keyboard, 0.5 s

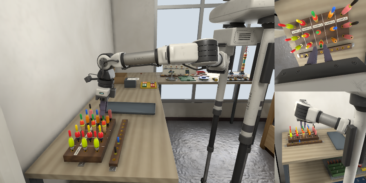R -158 307 638, -17 99 1, 7 0 100, 21. Base. Camera 457, -1 32 95, 100 2 0

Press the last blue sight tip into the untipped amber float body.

> d49 f45 s39
